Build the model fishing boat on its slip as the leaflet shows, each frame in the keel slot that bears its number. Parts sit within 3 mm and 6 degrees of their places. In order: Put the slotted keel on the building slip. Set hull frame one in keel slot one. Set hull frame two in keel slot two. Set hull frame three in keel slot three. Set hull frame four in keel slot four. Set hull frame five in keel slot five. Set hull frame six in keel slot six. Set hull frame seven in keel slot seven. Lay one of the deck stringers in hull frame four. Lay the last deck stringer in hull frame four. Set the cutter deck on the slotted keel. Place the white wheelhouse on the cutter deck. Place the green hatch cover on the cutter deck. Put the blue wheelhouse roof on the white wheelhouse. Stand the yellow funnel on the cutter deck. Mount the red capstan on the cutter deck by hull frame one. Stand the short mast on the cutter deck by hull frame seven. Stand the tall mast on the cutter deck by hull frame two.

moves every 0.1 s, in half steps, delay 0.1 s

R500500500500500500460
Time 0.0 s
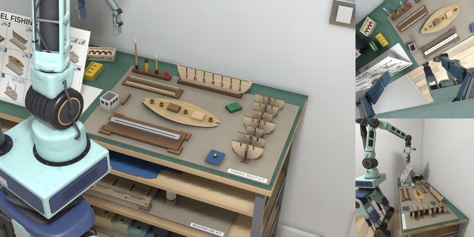C539 R442718624499600499577500436138e433624541

R513506506500504500460
R534514512500512500460
R559524519500522500460
R580532525500530500460
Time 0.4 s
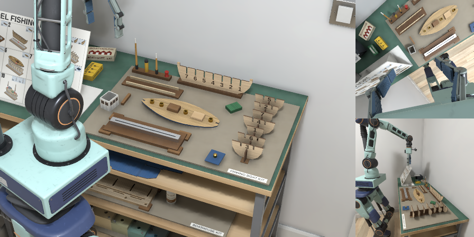C539 R447720626499600499573500432108e435624542

R589536530500532500460
R592538532502534501460
R595538532501534498460
R594538529501534498460
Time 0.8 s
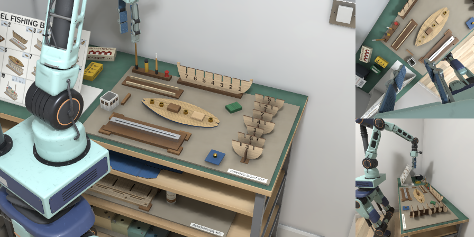C539 R469729633499600499552500414042e447630554

R593538531501534498473
R593536531501534498500
R590536531501534498500
R590538531501534498500
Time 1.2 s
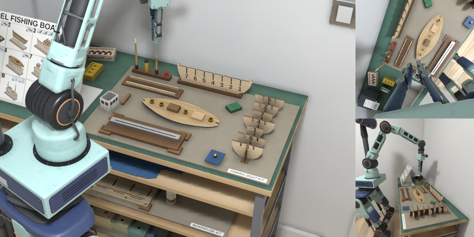C539 R487736639499600499531499405016e455635562

R590538531501534498500
R593538531502534497500
R590540531502534497500
R590544531501534498500
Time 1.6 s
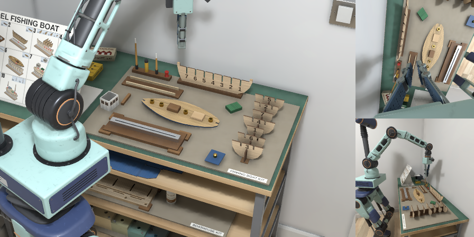C539 R509746647499600499502499400016e468649574

R584554529501534498500
R578564527501534498500
R564572523501534498500
R549580519504532498500
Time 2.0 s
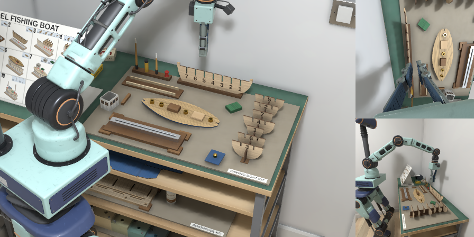C539 R526759652499600499477498403016e477667583

R528574512502526497500
R513560506501518498500
R503538505501512498500
R500516500
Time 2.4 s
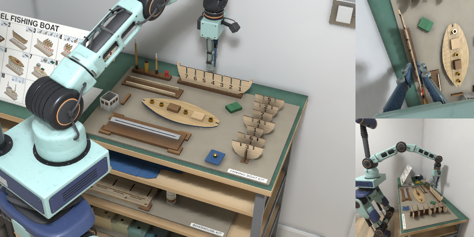C539 R530772654499600499463499407016e480674587

hold
R500500500
hold
R500508503
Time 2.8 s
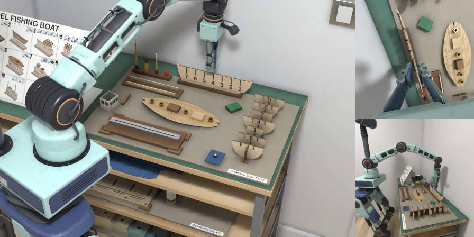C539 R530773654500600500462500408016e480675587

R499518507
R499530507502498501500
R499534504
R502532501
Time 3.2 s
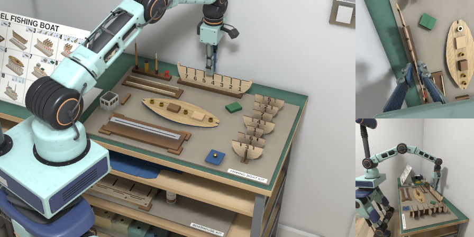C539 R530777655499600500463500407016e481677588

R500528500
R500518500
hold
hold
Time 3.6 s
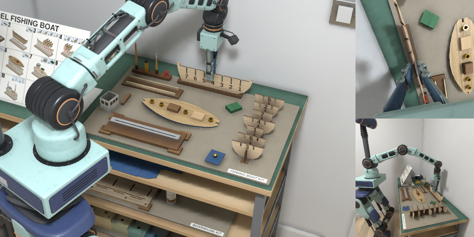C539 R530782655499600500463500407016e481680589

R500500500500500500484
hold
hold
hold
hold
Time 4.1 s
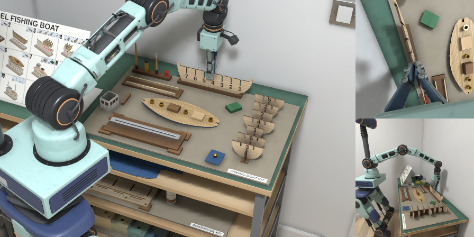C539 R530782655499600500463500407003e482680589

hold
hold
R500488500e505494494
R500468500
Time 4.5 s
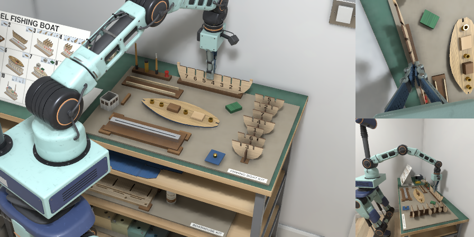C539 R530782655499600500462500407003e481680589

R485456483
R463454460
R445464438
R432478425
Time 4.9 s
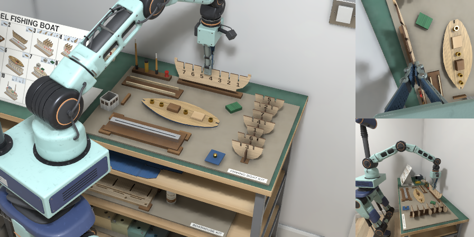C539 R526775651500600501463500407003e479670584

R427492419
R427496419
R427496419
R427494419497500500500
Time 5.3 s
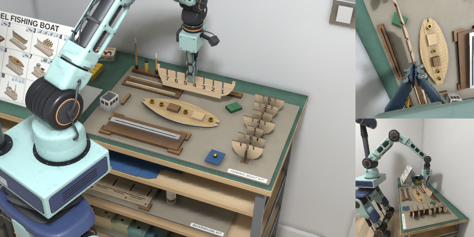C539 R509771632500600501462501407003e468647571

R426494420
R426494420
R427496419e462458449
R427496419
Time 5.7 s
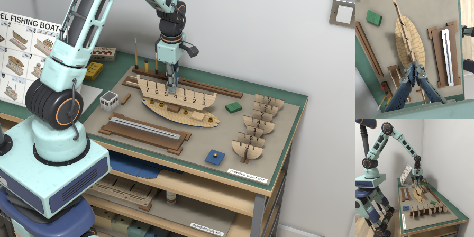C539 R493770615501600501462501407003e458636560

R429498423
R431502427
R445516441
R466530463
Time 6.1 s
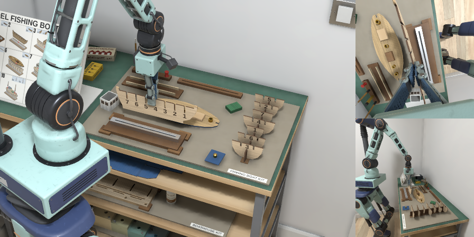C539 R478770598501600501462501407003e450630552

R485530483
hold
hold
R500500500
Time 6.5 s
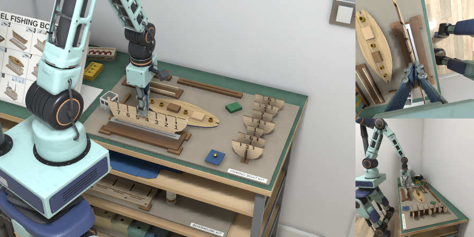C539 R475775595500600500462500407003e451630553

R501504498500502500500
R502508494
R502512494
R501514498
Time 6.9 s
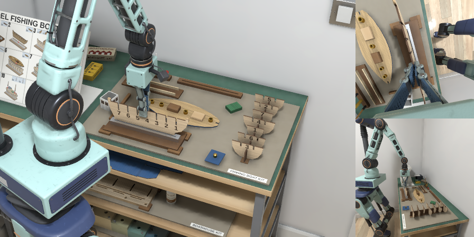C539 R475775594500600500462500408003e451631554

R500514500
R500514500
hold
hold
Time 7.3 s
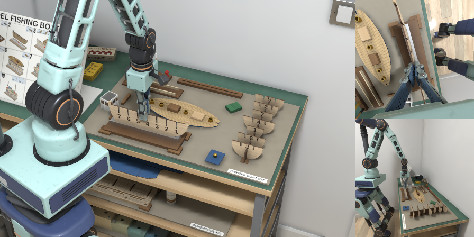C539 R475778594500600500462500408003e453632556

R500504500500500500510
hold
hold
hold
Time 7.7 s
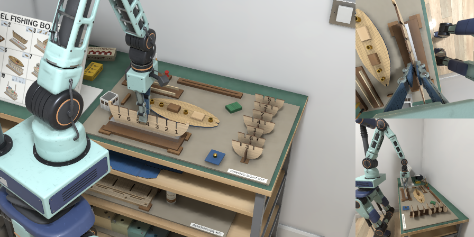C539 R475779594500600500462500408016e453632556

R500494500
R500474500
R506450499
R527434496
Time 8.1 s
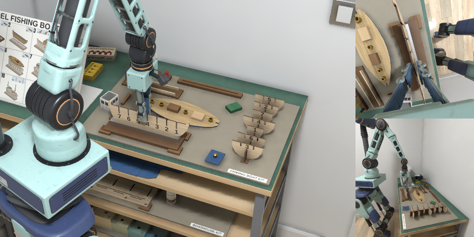C539 R475777594500600500462500408016e452631554

R553434494
R582456491
R598484489
R608502486
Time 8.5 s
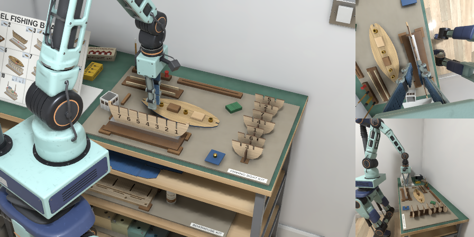C539 R486764593500600501462501408016e449628547

R610510488
R607514488
R605514487e565532506
R608514486
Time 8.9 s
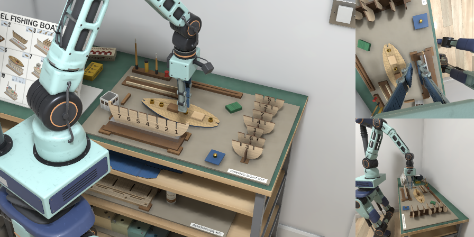C539 R509765590499600500462500408016e462633549

R608512486
R606512490
R605512487500500497500
R605514487
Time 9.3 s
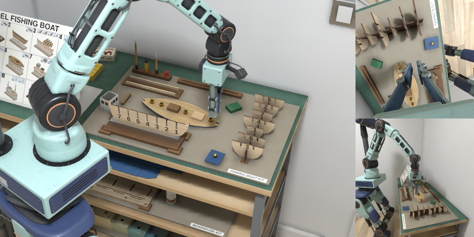C539 R532768588499600500462500408016e476642550

R607514488
R601514489
R594516488
R567522492
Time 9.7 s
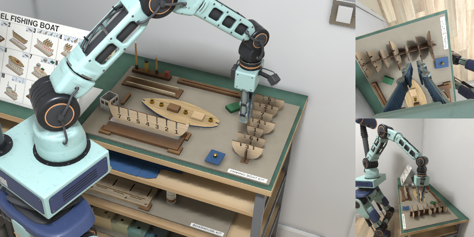C539 R558772585499600500462500408016e492657551

R541526497
R520520498
hold
hold
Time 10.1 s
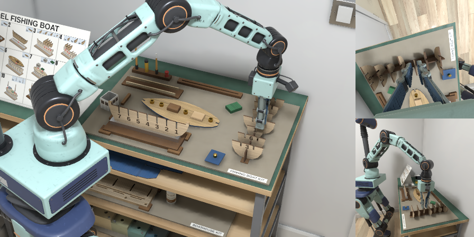C539 R566776584499600500462500408016e496662552

hold
R502510504
R503520505
R502530504
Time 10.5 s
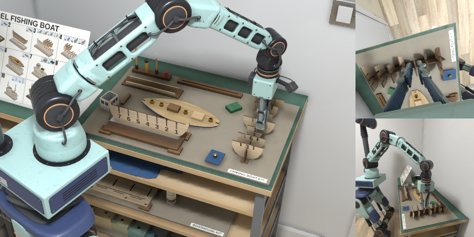C539 R566777584500600500462500408016e497662552

R500532500500500503500
R500528500
R500520500500500500500
R499510502
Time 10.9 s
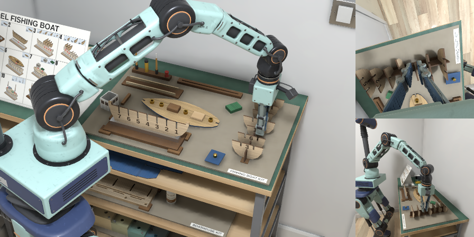C539 R566783584499600500462500408016e499667553

hold
hold
R500500500500500500484
hold
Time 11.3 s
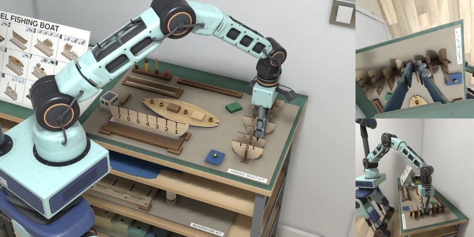C539 R566785584499600500462500408016e499667553

hold
hold
R501500498
hold
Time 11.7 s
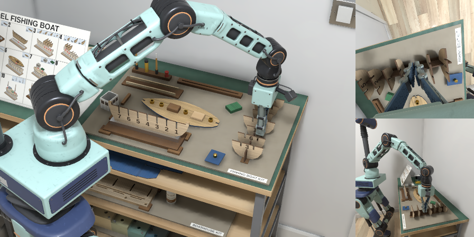C539 R566785585499600500462500408003e499667553

R501498498
R500484500
R500466500
R500454500e490476487
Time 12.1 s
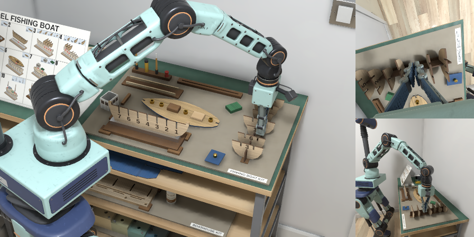C539 R566782585499600500462500408003e498665553

R497452500500496500500e487474487
R479458501500484500500e480468489
R459466503500470500500
R448474504500462500500
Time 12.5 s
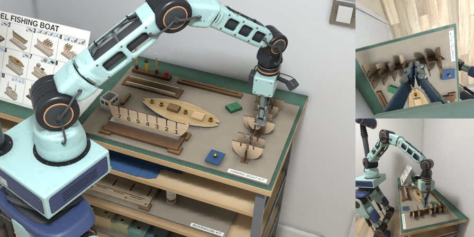C539 R563773585499600500470500405003e494658550

R443480504500460500500
R442484502499462502500
R442484502499462502500
R443484503499462502500
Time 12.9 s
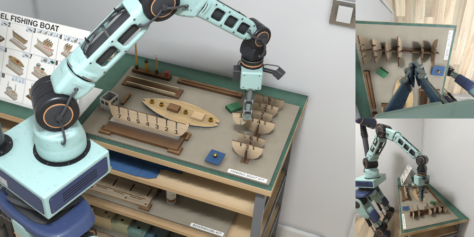C539 R551768585500600500498500400003e487649547

R443484503499462502500
R442484502499462502500
R442484502500462500500
R443484503500462500500
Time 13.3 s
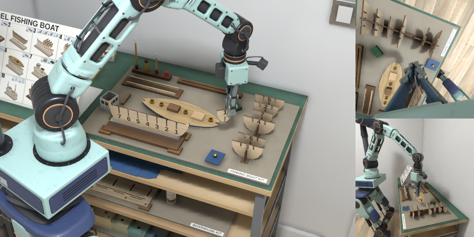C539 R540765586500600500524500403003e481644545

R443484503499462502500
R443484503499462502500
R442484502499462502500
R442484502500462500500
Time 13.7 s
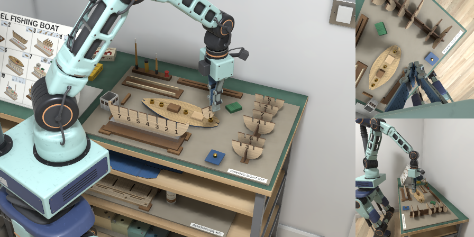C539 R527762586500600500551500414003e473638542

R443486503500462500500
R441488504499460502500
R439492503499460502500
R441500504499462502500
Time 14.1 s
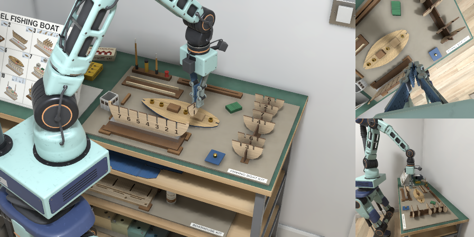C539 R513758587501600500576499435003e463631539

R446512503499464502500
R462528503500466503500
R478538503502472501500
R492528501500484500500
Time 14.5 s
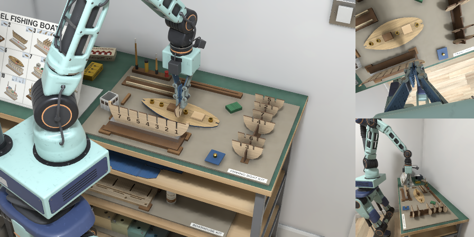C539 R504761588500600500589500455003e462631539

R497510500500494500500
hold
hold
R499502502
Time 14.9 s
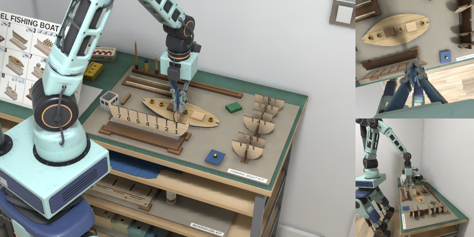C539 R502765588500600500593500462003e464632539

R498508503
R499518502e517508501
R502524501
R502530501
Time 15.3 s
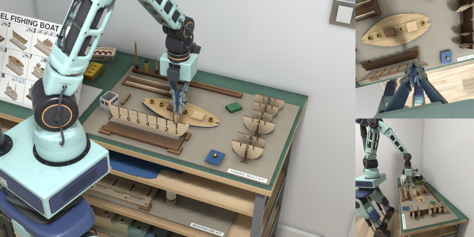C539 R502767588500600500593500462003e467633540

R500534500
R500536500
R500532500500502500500
R500524500
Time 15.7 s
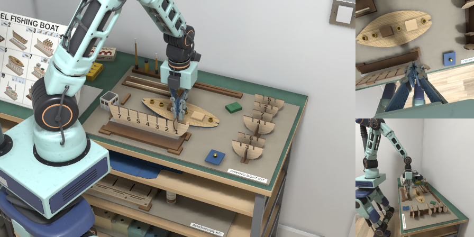C539 R502775588500600500592500462003e471636543

R500518500
R500510500
hold
hold
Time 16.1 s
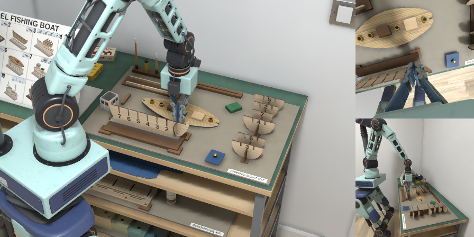C539 R502778588500600500592500461003e472637544

R500502500500500500510
hold
hold
hold
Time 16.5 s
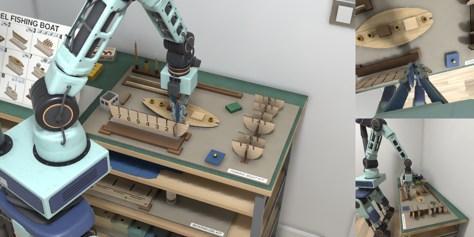C539 R502778588500600500592500461011e473637544

hold
hold
R500486500
R500462500
R510452503500508500500
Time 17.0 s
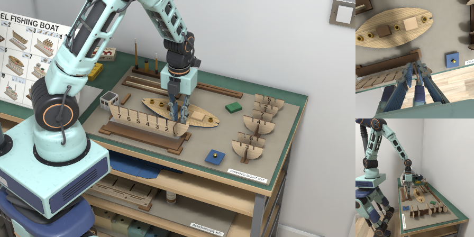C539 R502776588500600500592500461016e470636543

R531458509500522500500
R549474516502532501500
R558488521503536500500
R561500520501536498500
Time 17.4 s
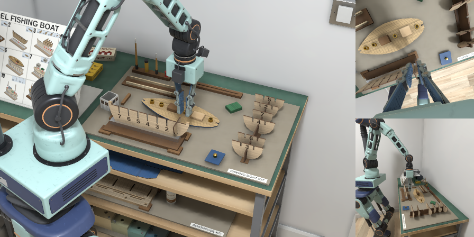C539 R508768590500600500586500449016e469635542

R561504520501536498500
R562506521501536498500
R562506519501534498500
R561506520502534497500
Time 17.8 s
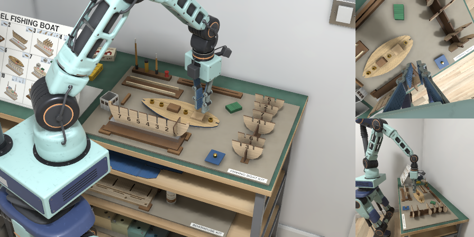C539 R523769595501600501566500425016e477642547

R562504521502536497500
R562504521502536497500
R561506520501534498500
R561506520500534497500
